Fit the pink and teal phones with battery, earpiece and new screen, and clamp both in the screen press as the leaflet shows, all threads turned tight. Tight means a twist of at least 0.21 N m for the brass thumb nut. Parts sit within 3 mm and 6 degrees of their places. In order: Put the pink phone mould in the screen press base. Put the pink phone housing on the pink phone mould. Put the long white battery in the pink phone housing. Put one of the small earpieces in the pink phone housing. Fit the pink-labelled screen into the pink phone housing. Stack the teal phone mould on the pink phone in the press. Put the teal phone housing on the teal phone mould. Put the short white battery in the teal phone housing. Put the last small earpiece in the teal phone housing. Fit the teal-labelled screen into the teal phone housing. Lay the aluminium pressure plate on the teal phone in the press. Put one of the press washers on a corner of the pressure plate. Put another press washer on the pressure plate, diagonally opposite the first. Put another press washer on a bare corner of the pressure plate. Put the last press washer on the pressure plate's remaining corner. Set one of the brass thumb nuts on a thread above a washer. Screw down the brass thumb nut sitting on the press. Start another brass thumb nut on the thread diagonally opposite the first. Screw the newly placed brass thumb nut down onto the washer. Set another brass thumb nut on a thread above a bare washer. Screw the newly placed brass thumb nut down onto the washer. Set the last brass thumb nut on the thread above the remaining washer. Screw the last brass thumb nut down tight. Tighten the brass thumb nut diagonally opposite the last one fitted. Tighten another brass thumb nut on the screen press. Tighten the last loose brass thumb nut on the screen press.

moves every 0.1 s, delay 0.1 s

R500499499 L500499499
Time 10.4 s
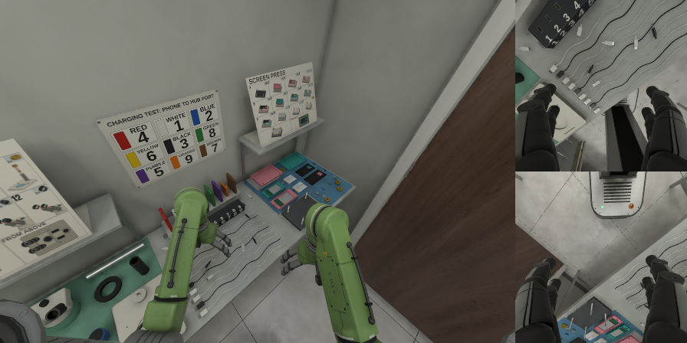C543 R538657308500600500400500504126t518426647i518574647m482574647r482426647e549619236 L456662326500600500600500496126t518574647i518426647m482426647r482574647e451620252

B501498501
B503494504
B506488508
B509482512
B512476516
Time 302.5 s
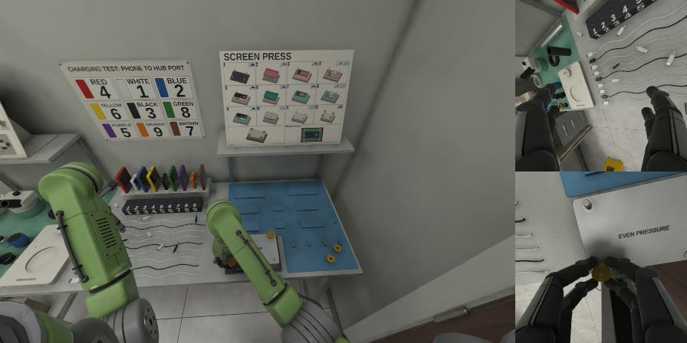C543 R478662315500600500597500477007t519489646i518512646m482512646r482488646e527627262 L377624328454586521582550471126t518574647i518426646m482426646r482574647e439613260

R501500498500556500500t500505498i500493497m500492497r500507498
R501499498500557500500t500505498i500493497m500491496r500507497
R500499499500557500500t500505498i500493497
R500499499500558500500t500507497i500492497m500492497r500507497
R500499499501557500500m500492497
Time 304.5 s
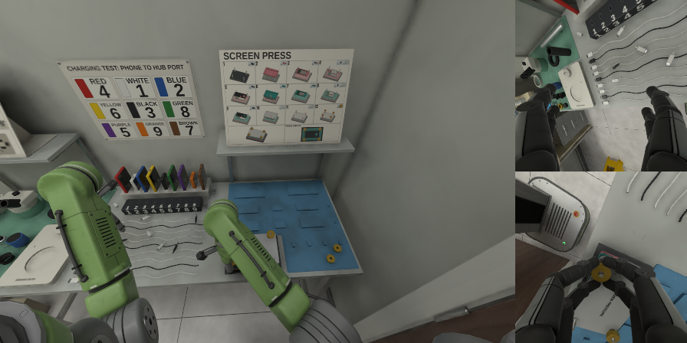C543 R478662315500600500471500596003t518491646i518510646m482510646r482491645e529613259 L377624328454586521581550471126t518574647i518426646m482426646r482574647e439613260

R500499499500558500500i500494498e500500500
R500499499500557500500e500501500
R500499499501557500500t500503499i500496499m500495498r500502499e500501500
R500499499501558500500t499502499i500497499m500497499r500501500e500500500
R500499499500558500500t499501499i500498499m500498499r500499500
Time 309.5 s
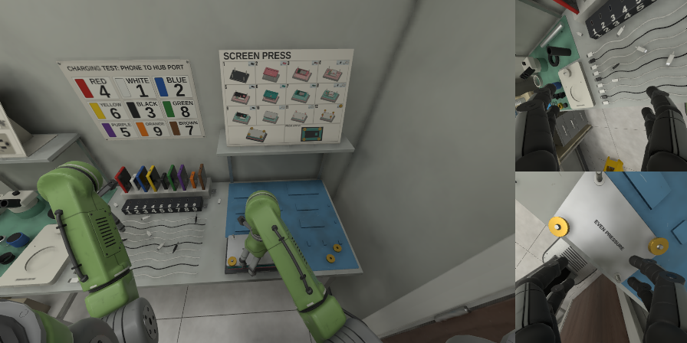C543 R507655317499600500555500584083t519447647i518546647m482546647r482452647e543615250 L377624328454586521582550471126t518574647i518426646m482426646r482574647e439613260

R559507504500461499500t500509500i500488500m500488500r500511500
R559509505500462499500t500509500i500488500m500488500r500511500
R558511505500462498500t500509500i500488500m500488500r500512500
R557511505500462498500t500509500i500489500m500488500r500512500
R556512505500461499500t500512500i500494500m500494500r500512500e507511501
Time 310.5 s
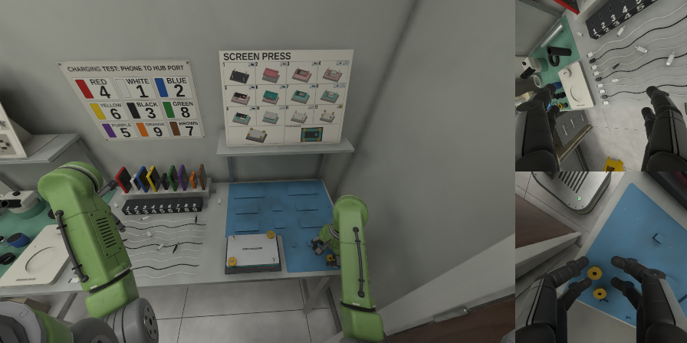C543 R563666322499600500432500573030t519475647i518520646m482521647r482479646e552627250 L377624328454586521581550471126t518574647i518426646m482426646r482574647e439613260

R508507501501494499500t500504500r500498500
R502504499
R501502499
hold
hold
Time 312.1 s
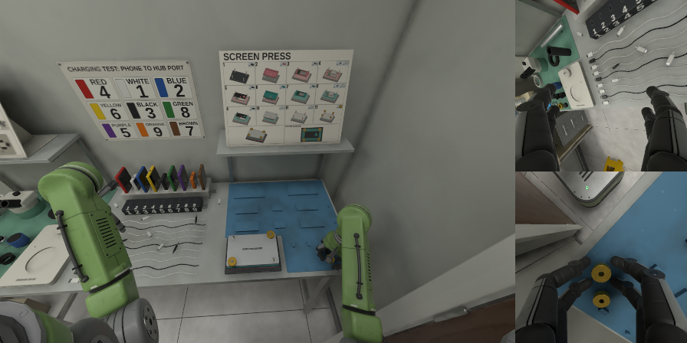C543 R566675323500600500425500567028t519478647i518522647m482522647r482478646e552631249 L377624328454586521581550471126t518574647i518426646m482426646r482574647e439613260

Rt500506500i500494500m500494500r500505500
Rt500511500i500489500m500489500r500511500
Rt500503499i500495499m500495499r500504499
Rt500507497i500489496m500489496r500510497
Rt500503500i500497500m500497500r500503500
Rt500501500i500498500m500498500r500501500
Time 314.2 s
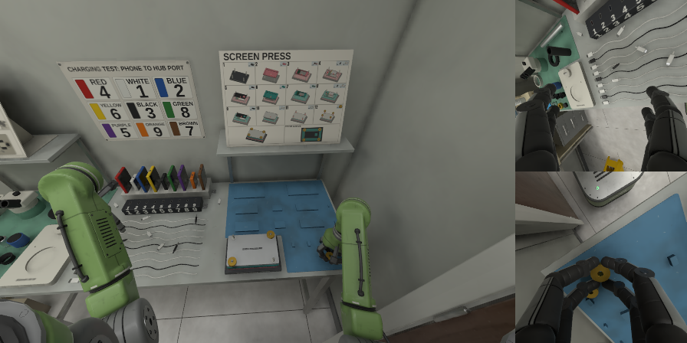C543 R562668323500600500407500536002t519490645i518508645m482508645r482490645e551628250 L377624328454586521581550471126t518574647i518426646m482426646r482574647e439613260

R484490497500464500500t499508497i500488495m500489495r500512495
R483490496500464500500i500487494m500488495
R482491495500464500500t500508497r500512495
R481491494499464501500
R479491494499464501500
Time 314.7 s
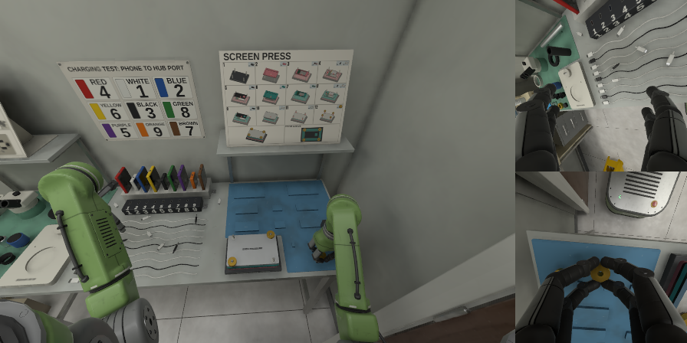C543 R553664321501600500404500470000t519491645i518507645m482507645r482491645e550627249 L377624328454586521581550471126t518574647i518426646m482426646r482574647e439613260

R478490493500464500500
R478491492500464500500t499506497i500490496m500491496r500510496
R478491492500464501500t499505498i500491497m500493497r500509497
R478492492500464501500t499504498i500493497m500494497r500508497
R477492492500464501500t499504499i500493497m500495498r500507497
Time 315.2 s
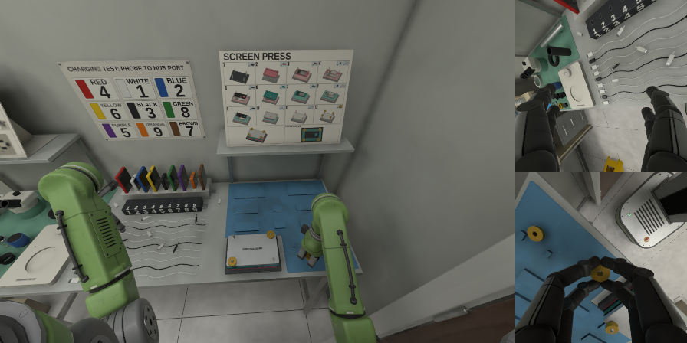C543 R541659317500600500443500418000t519492645i518507645m482506645r482491645e548625246 L377624328454586521581550471126t518574647i518426646m482426646r482574647e439613260

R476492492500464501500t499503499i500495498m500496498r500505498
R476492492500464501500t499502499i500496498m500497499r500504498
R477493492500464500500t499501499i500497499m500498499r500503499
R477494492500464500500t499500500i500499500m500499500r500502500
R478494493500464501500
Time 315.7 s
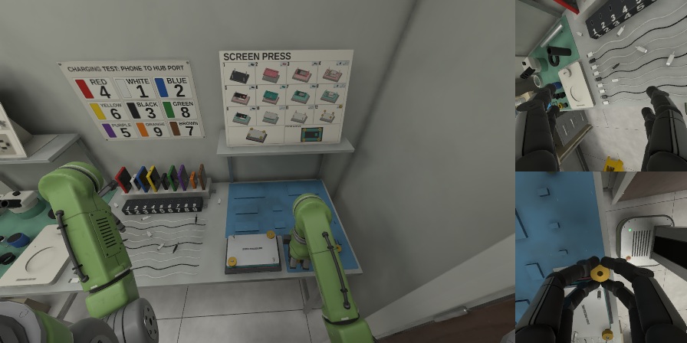C543 R528655314500600500506500400001t519490645i518508645m482507645r482490645e547621244 L377624328454586521581550471126t518574647i518426646m482426646r482574647e439613260

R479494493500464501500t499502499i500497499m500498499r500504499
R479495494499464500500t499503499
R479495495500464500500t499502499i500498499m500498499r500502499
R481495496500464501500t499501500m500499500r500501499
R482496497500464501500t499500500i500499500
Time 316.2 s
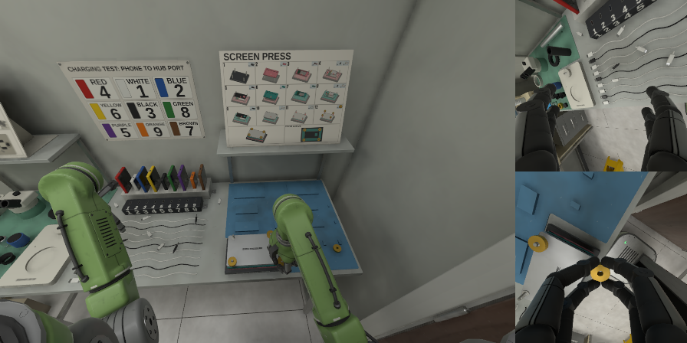C543 R517653311500600500567500425001t519491646i518508646m482508645r482491646e546618245 L377624328454586521581550471126t518574647i518426646m482426646r482574647e439613260

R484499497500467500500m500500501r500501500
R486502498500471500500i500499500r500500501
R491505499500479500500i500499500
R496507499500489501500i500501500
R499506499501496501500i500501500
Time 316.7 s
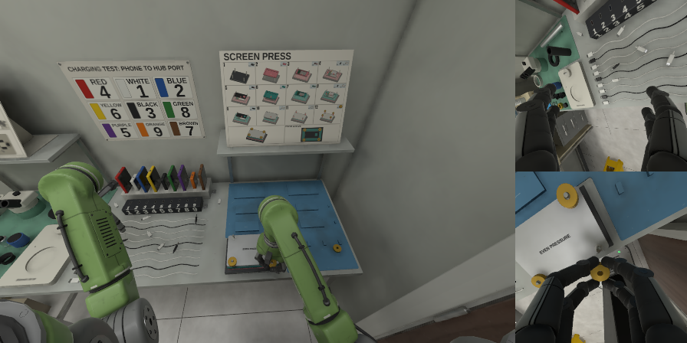C543 R511655311500600499592499462002t519490646i518508646m482508646r482490647e544619247 L377624328454586521582550471126t518574647i518426646m482426646r482574647e439613260

Rm500500499
hold
R500499499500500500500
hold
hold
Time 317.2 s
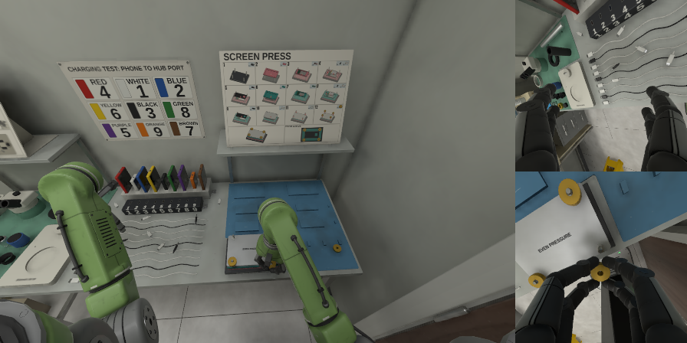C543 R510655310500600500593500463003t519490646i518509646m482509646r482490647e544621247 L377624328454586521582550471126t518574647i518426646m482426646r482574647e439613260

R501500499
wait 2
R503500505
R506500510
R507501513
R506502512
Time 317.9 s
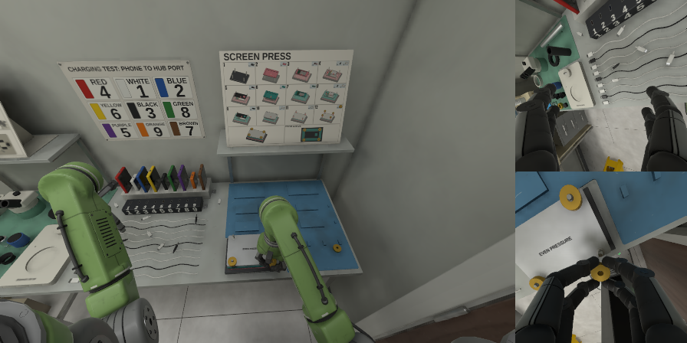C543 R512656313500600500593500463003t519490646i518509646m482509646r482490647e543621250 L377624328454586521582550471126t518574647i518426646m482426646r482574647e439613260

R504502508
R503502503
hold
R501500499
hold
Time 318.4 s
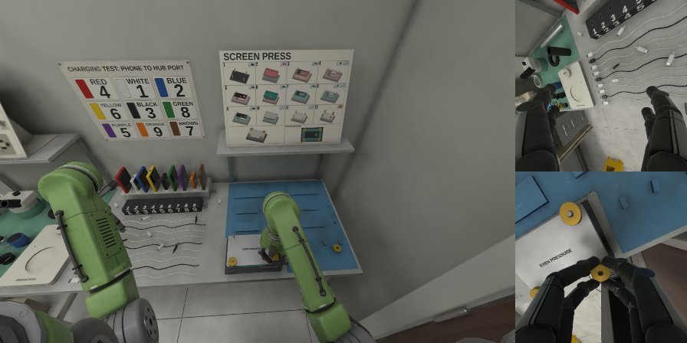C543 R513657317500600500593500462003t519490646i518509646m482509646r482490647e543622251 L377624328454586521581550471126t518574647i518426646m482426646r482574647e439613260

hold
hold
R500500500500499501500
hold
R500501499e501499500
R501502499e501499499
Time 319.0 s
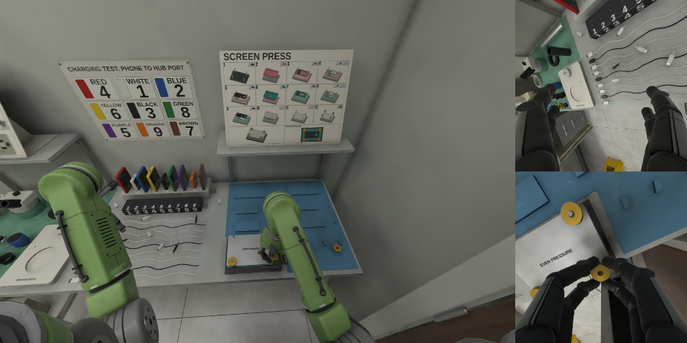C543 R513657317499600500593500463003t519490646i518509646m482509646r482490647e543622251 L377624328454586521581550471126t518574647i518426646m482426646r482574647e439613260

R501503499e501501499
R501503499e501501499
R500504499
R501505499
R501507499
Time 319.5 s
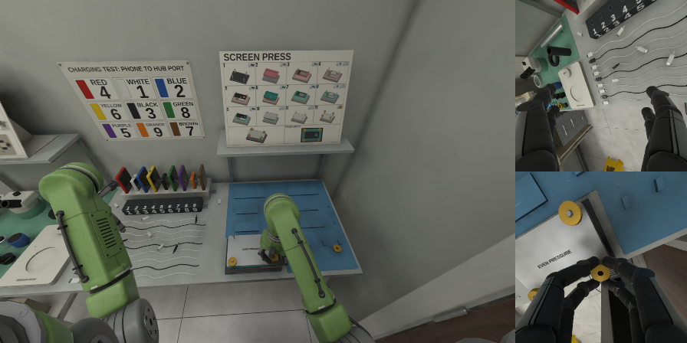C543 R513660317500600500593500463003t519490646i518509646m482509646r482490647e543624251 L377625328454586521581550471126t518574647i518426646m482426646r482574647e439613260

R501507499
hold
hold
R501501499500501500500
R500501499500503500500i500499500
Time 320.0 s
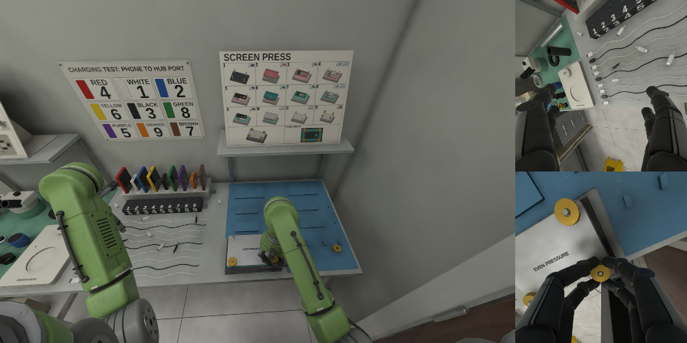C543 R513662317499600500593500463003t519490646i518509646m482509646r482490646e543625251 L377625328454586521582550471126t518574647i518426646m482426646r482574647e439613260

R500501499500507500500i500501500m500501500
R501501499500514500500i500499500m500499500
R501501499500532500500
R501501499500550500500i500498500m500497500r500501499
R501501499500559500500t500501500
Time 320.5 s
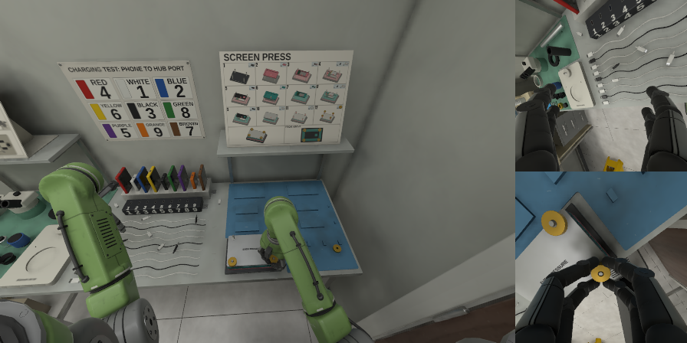C543 R513662317500600500568501426003t519490646i518509646m482510646r482490646e544622250 L377625328454586521582550471126t518574647i518426646m482426646r482574647e439613260

R501501499500560500500
R501501499500560500500i500499500m500498499r500499500e501496498
R501501499500561500500e500501500
R501501499500561500500e500502501
R501501499500561500500i500500499m500499500e499501501
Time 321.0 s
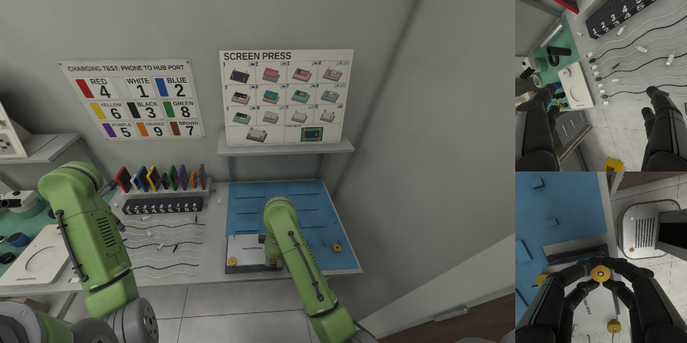C543 R513661317500600501466500406002t519490646i518509646m482509646r482490646e544619249 L377624328454586521582550471126t518574647i518426646m482426646r482574647e439613260

R501501499500561500500t499500500i500501500e500500501
R501501499500561500500e500499501
R501501499500561500500e500499501
R501501499500561500500i500499500e499500501
R501501499500561500500e499501501
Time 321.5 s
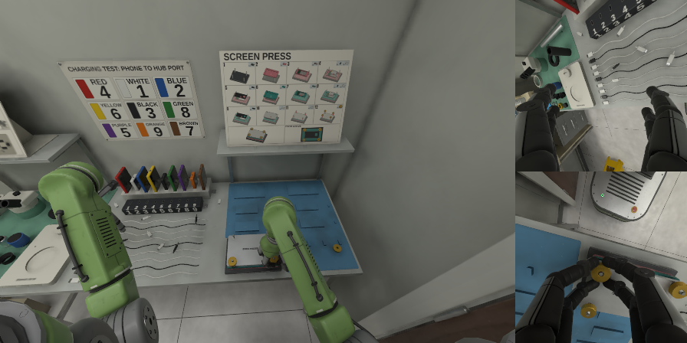C543 R513662317501600500401501487003t518490646i518509646m482510646r482490646e544619249 L377624328454586521582550471126t518574647i518426646m482426646r482574647e439613260

R501501499500561500500e500501501
R502501499500561500500e500501501
R502501499500561500500i500500501e500500501
R502501499500561500500e500500500
R501501499500560500500e500500500
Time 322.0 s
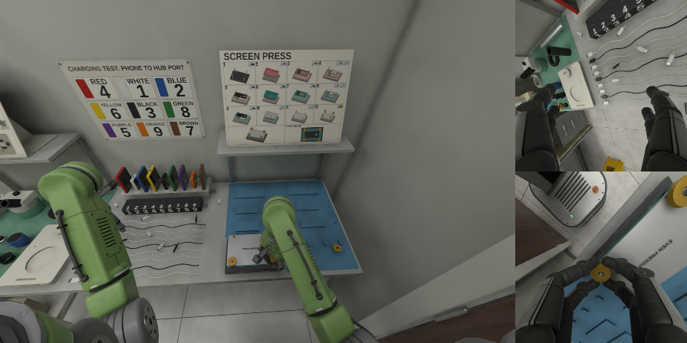C543 R513662317501600500443501582003t518490646i518509646m482510646r482490646e544619250 L377624328454586521582550471126t518574647i518426646m482426646r482574647e439613260

R501501499500561500500e500500500
R502501498500561500500e500501500
R502501498500561500500e501502499
R501501498500560500500e501501499
R501501498500560500500e501500499
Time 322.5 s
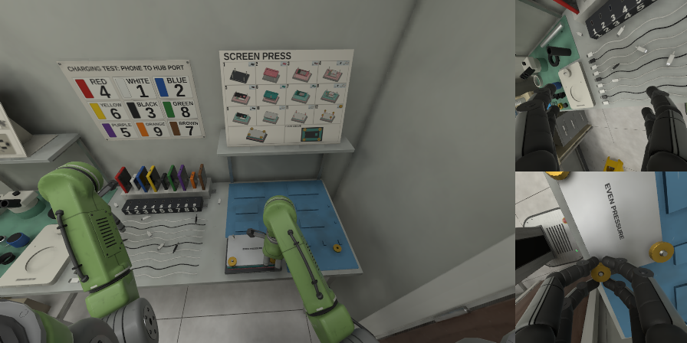C543 R513662317500600499546501589003t518490646i518509647m482510646r482490646e544619250 L377624328454586521582550471126t518574647i518426646m482426646r482574647e439613260

R501501498500561500500i500500499e501500499
R501501498500561500500e501499499
R501501498500557500500e501500499
R501501499500536500500
R501501499500514500500t500501500i500499500
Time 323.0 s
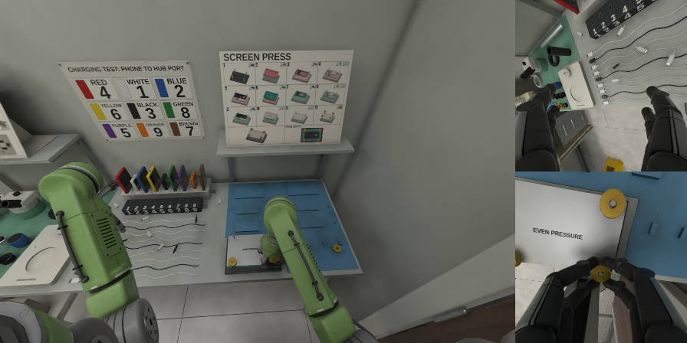C543 R513662317499600500599501513003t518490646i518509646m482510647r482489646e544619249 L377625328454586521582550471126t518574647i518426646m482426646r482574647e439613260

R501500498500503500500m500497499r500501500
Ri500498500
hold
Ri500499500m500498499
R501501499500499500500t500501500i500500499m500499500r500501500
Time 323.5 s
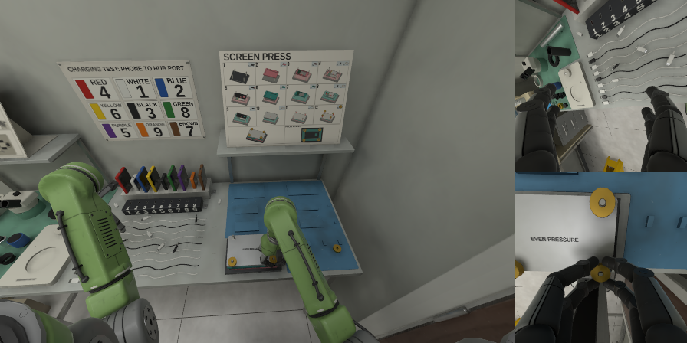C543 R513662317499600500599501511003t519490646i518509646m482509646r482489646e544619249 L377625328454586521581550471126t518574647i518426646m482426646r482574647e439613260

R501501499500497500500t500499500i500501500m500501500r500499500
R501501499500493500500t500498500i500502500m500502500r500498500
R501501499500486500500t500497500i500503500m500503500r500497500
R501500499500468500500t500497500i500503500m500503500r500497500
R500499499500450500500t500496500i500504500m500504500r500496500
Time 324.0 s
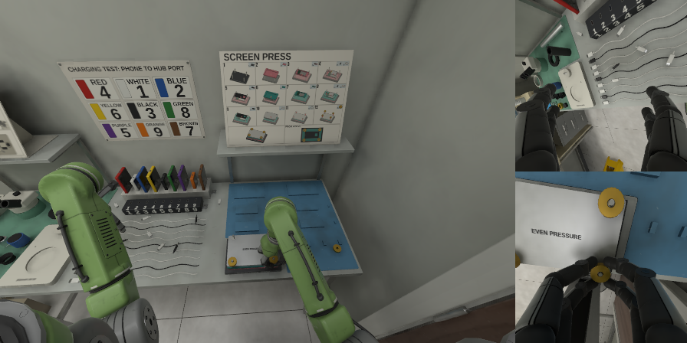C543 R513663317500600499594501535009t519487646i518512646m482512646r482487646e544620249 L377625328454586521582550471126t518574647i518426646m482426646r482574647e439613260

R500499499500441500500
R500499499500439500500r500499500
R500499499500440500500i500502500m500502500e500502502
R501500499500440500500e500499501
R501500499500439500500e500499501
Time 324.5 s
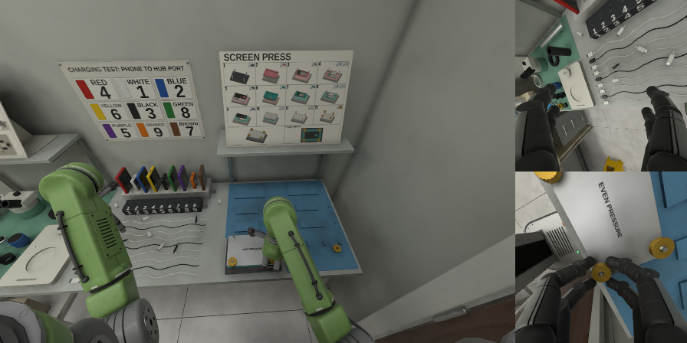C543 R513663317501600499512500599015t519484646i518515646m482515646r482485646e544623250 L377625328454586521581550471126t518574647i518426646m482426646r482574647e439613260

R501500499500439501500e500501501
R500499499500439501500r500499500e500500501
R501500499500440500500e500500500
R501500499500440500500e500500501
R500500499500439500500e500500501
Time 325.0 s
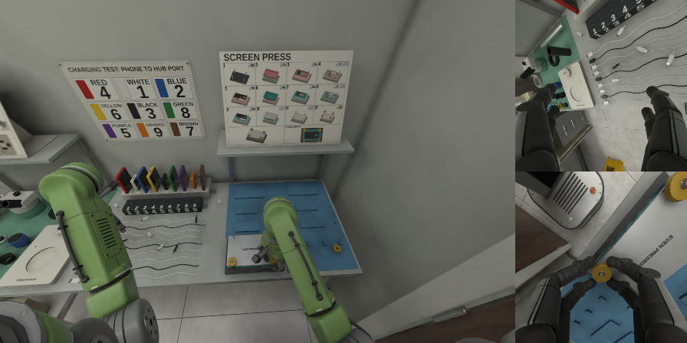C543 R513663317500600500417500555016t519484646i518516646m482516646r482484646e544623250 L377625328454586521581550471126t518574647i518426646m482426646r482574647e439613260

R500499499500439500500e500500501
R501499499500440500500e500499500
R501500499500439500500e500499500
R501500499500439500500e500499500
R500500499500439500500e500500500
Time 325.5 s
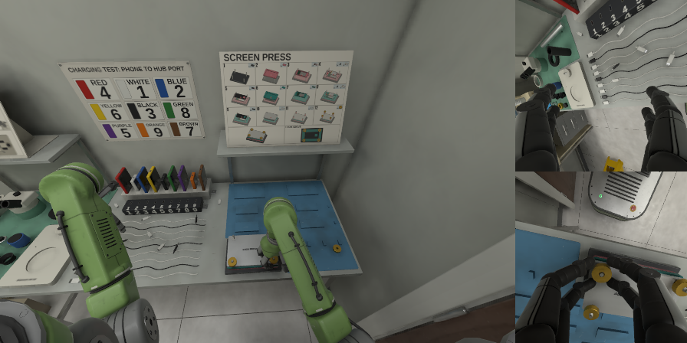C543 R513663317500600500413500450016t519484646i518516646m482516646r482484646e544623250 L377625328454586521581550471126t518574647i518426646m482426646r482574647e439613260

R500499499501440500500e500501500
R501499499501440500500e500501500
R501500499500439500500e500501500
R501500499500439500500e500500501
R501500499500439500500e500499500
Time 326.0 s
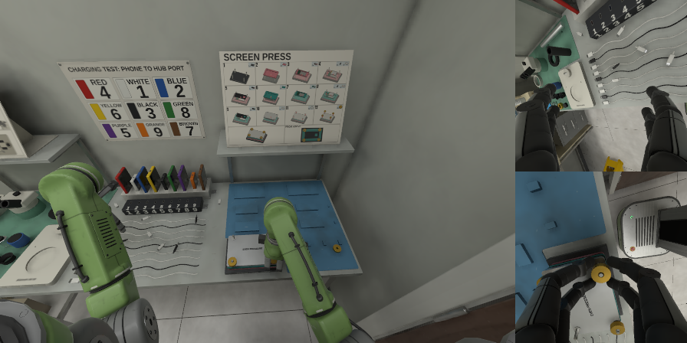C543 R513663317500600500506500400016t519484646i518516646m482516646r482484646e544623250 L377625328454586521581550471126t518574647i518426646m482426646r482574647e439613260

R501499499500439500500e500500501
R500499499500440500500
R500500499500440500500
R501499499500443501500
R501499499500464501500
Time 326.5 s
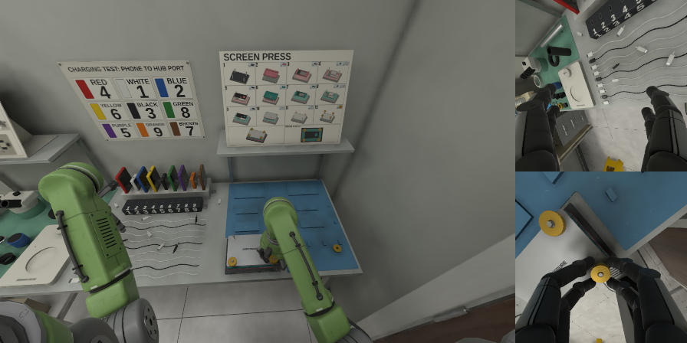C543 R513663317500600500591500459016t519484646i518516646m482516646r482484646e543625251 L377625328454586521582550471126t518574647i518426646m482426646r482574647e439613260

R501499500501486500500
hold
hold
R500500499500502500500t500502500i500498500m500498500r500502500
R500500499500504500500t500504500i500496500m500496500r500504500
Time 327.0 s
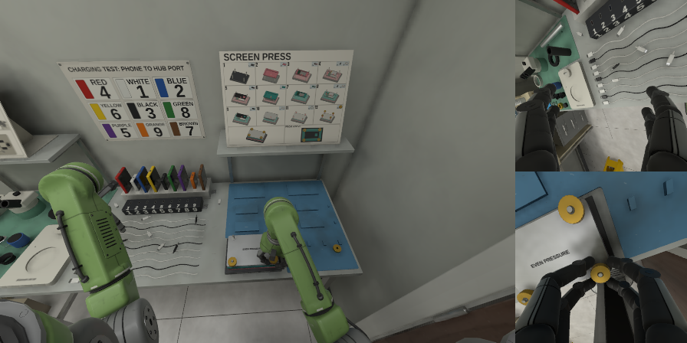C543 R513663317500600500595500470015t519484646i518516646m482516646r482484646e543626251 L377625328454586521581550471126t518574647i518426646m482426646r482574647e439613260

R500499499500508500500t500504500m500496500r500504500
R501499499500514500500t500501500i500499500m500499500r500501500
R501500499500532500500t500504499i500494498m500494498r500506498
R501500499500550500500t500508497i500489495m500488495r500512495
R501499499500559500500i500488495m500488495r500512495
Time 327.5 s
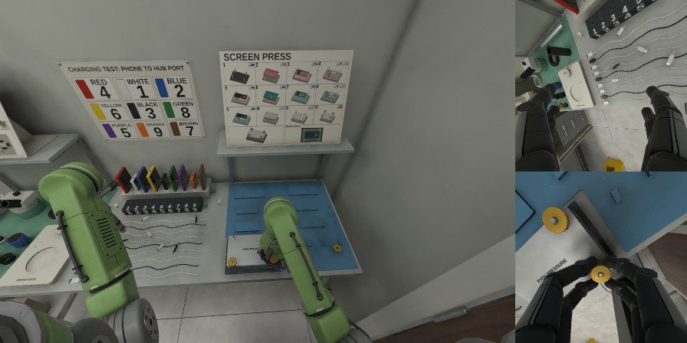C543 R513663317500600500572500430003t519490646i518509645m482510645r482490645e544623250 L377625328454586521582550471126t518574647i518426646m482426646r482574647e439613260

R501499499501560500500t499507496i500490495m500489495r500511495
R501499499501560500500t499507496i500489495m500489495r500511495e501493497
R501499499500561500500t499507497e500498500
R501498499500561500500m500489495r500512495e500500501
R501498500500561500500e500500501
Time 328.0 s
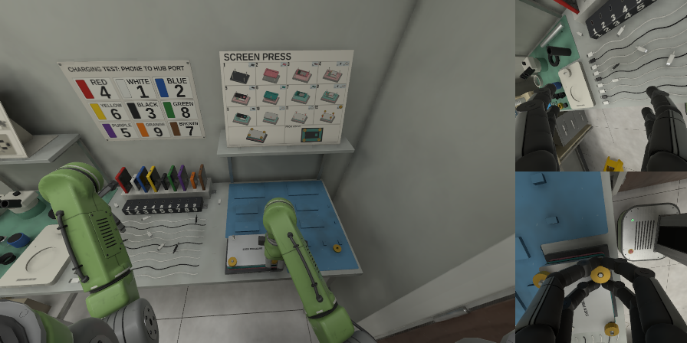C543 R513663317500600500470500405000t519492645i518507644m482507644r482491645e544620249 L377625328454586521582550471126t518574647i518426646m482426646r482574647e439613260

R501499499500560500500e500500500
R501499499500560500500r500511495e500499500
R501499499500561500500t500506497i500491496m500490496r500510495e500499500
R502498499500561500500t500505497m500491496r500509496e500499501
R502499499500561500500t499505498i500492497e500500501
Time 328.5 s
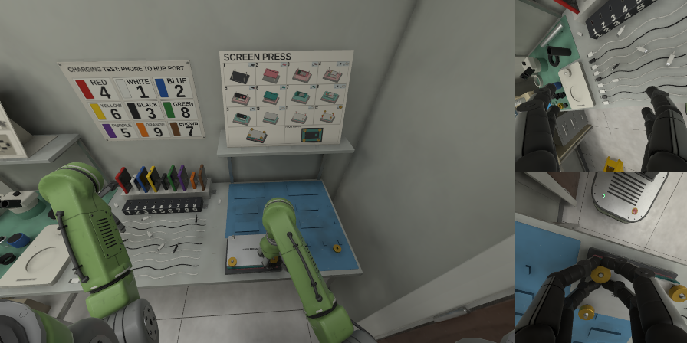C543 R513663317500600500401500484000t519492645i518508644m482508645r482492645e544620249 L377625328454586521582550471126t518574647i518426646m482426646r482574647e439613260

R501499499500561500500t499504498m500492496r500508496e500500501
R501499499500561500500e500499501
R501499499500561500500e500499500
R501499499500560500500e500500500
R501499498500561500500m500491496e500500500
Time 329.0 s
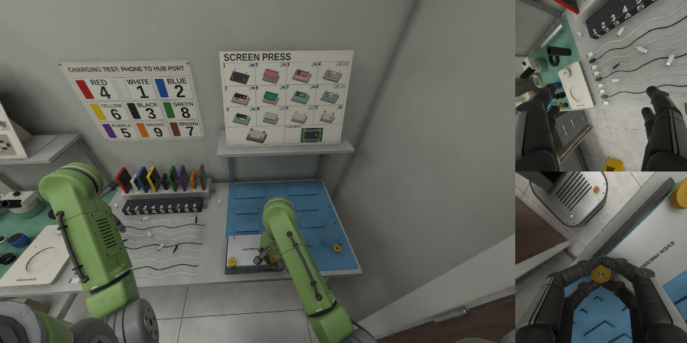C543 R513663317500600499441501581000t519492645i518508645m482508645r482492645e544620249 L377625328454586521582550471126t518574647i518426646m482426646r482574647e439613260

R501499498500561500500t500505498r500509496e500500500
R501499499500560500500i500491496e500500500
R501499498500561500500e500500499
R501499498500561500500e501500499
R501499499500561500500e500500499
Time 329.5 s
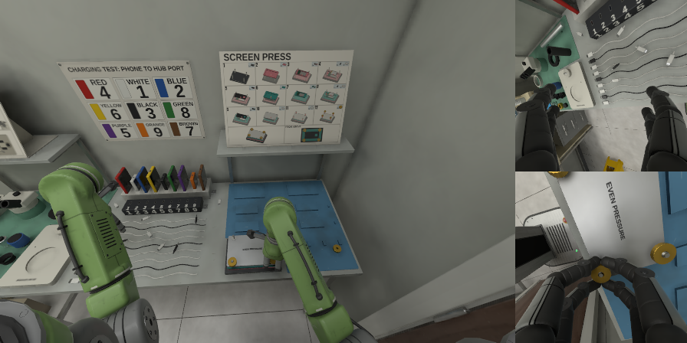C543 R513663317500600499546501589000t519492645i518508645m482508645r482492645e544620249 L377625328454586521581550471126t518574647i518426646m482426646r482574647e439613260

R501499499500561500500t499504498i500492497m500492497r500508497e500500499
R501499498500561500500
R501499499500556500500e501496498
R501499499500536499500t499504498i500493497m500493497r500507497
R500499499500514500500t499503498i500494497m500494497r500506497
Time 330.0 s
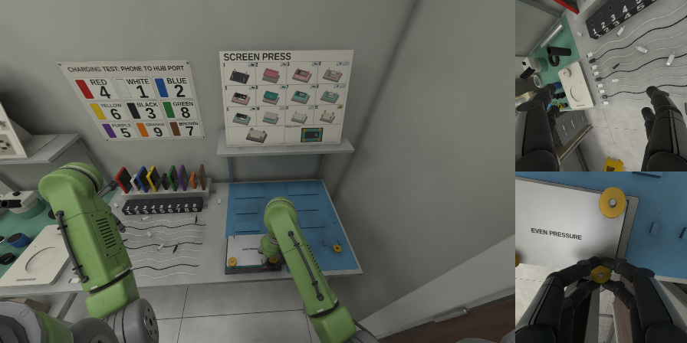C543 R513663317499600499599501512000t519491645i518507645m482508645r482492645e544618249 L377624328454586521582550471126t518574647i518426646m482426646r482574647e439613260

R500499499t499502499i500496498m500496498r500504498
R501499499501500500500i500497499m500497499
Rt500503499i500496498m500495498r500505498
Rt500504498i500494497m500494497r500507497
hold
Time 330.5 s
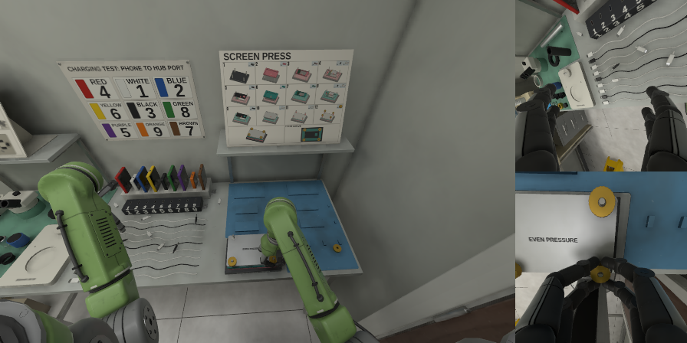C543 R513663317500600500599500510001t519491645i518508645m482508645r482491645e544619249 L377624328454586521582550471126t518574647i518426646m482426646r482574647e439613260

R500499499500499500500t499501499i500498499m500497499r500503498
R500499499500497500500t499496501i500504501m500503501r500497500
R500499499500493500500t499493502i500508502m500508502r500493502
R501499499500486500500t500493502i500508502m500508502r500493502
R501499499500468500500t500495502i500507502m500508502r500494502
R501499499500450500500t500498500i500503500m500504500r500497500
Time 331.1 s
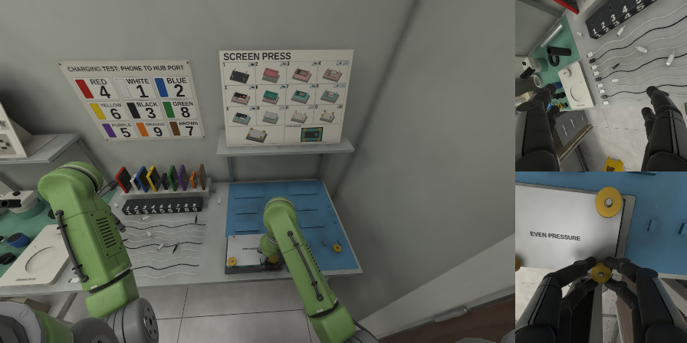C543 R513663317500600500596500527014t518484647i518515646m482515646r482485647e544619249 L377624328454586521581550471126t518574647i518426646m482426646r482574647e439613260

R500499499500441500500m500501500r500499500
R500500499500440500500i500499500m500499500
R501500499500439500500t500501500r500501500e499503502
R501499499500439500500
R501499499499439500500e500500502
